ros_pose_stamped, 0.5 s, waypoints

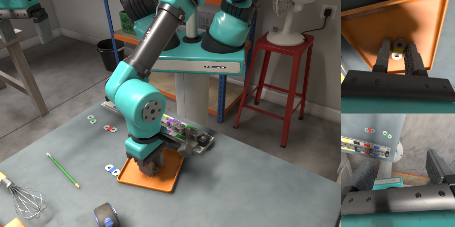R 623 -298 301, 0 0 -100, 0 -100 0, 94. L 735 13 16, 0 0 -100, 90 -44 1, 29. Camera 1167 193 528, -77 -21 -61, -21 97 -7
right_pose: {position: {x: 0.6227, y: -0.2976, z: 0.3005}, orientation: {x: 1.000, y: 0.000, z: 0.000, w: 0.000}}
right_gripper: {position: 0.0940}
left_pose: {position: {x: 0.7346, y: 0.0129, z: 0.0161}, orientation: {x: 0.849, y: 0.529, z: 0.001, w: 0.003}}
left_gripper: {position: 0.0293}

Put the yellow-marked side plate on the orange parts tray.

left_pose: {position: {x: 0.7331, y: 0.0134, z: 0.0451}, orientation: {x: 0.849, y: 0.529, z: 0.002, w: 0.003}}
left_gripper: {position: 0.0343}
